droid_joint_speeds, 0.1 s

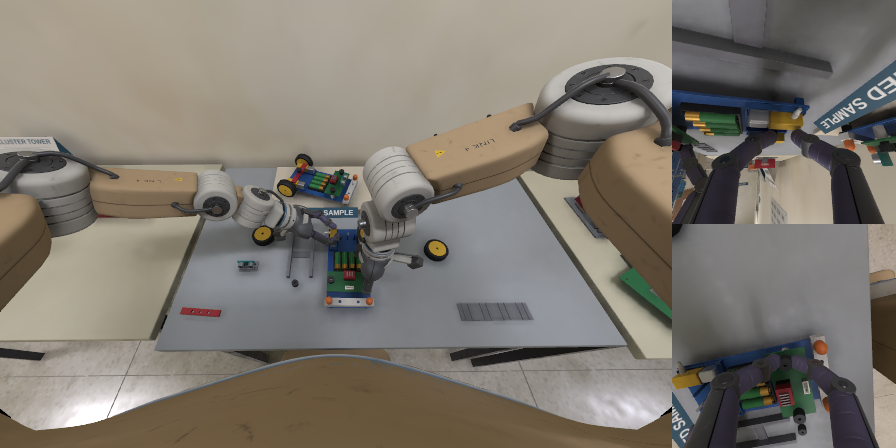R joints 95 2 -111 106 -68 -2 30, 301 -77 859, 0 0 -100, -96 28 0, 10, tips 0 -11 145, 0 15 146. L joints 79 24 -111 91 -18 -3 -13, 439 6 856, 22 -69 -69, 96 29 1, 15, tips 0 16 146, 0 -15 146. Torso joints 514. Base. Head 0 54. Camera 92 1 1374, 58 0 -81, 0 -100 0

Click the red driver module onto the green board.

[0.00, 0.00, 0.00, 0.01, 0.00, -0.01, 0.01, 1.00, 0.000, 0.000, 0.000, 0.000, 0.000, 0.000, 0.00, 0.00, 0.00, 0.01, 0.00, -0.01, 0.00, 0.85, 0.000, 0.000, 0.000, 0.000, 0.000, 0.000, 0.000, 0.000, 0.000, 0.00, 0.00, 0.00]
